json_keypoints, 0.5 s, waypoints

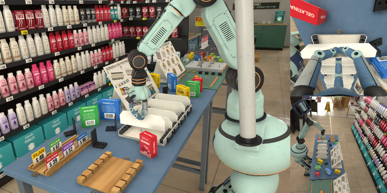R 337 233 117, 0 -3 -100, 91 -41 2, 0, tips 0 -7 146, 5 2 146, -9 5 147. Base. Camera -194 1030 565, 50 -79 -35, -85 -53 -3
{"arm": {"points": [336.9, 237.3, 237.3, 328.3, 237.5, 117.2, 346.6, 229.3, 117.5], "thumb": [0.0, -6.5, 145.8], "index": [5.4, 2.4, 145.6], "middle": [-9.3, 5.4, 146.8]}, "base": [0.0, 0.0, 0.000]}

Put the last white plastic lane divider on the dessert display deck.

{"arm": {"points": [338.5, 238.7, 185.1, 321.1, 242.4, 64.7, 357.9, 225.1, 65.7], "thumb": [0.0, 12.8, 133.3], "index": [-19.5, -11.3, 125.9], "middle": [17.8, -10.0, 126.2]}}
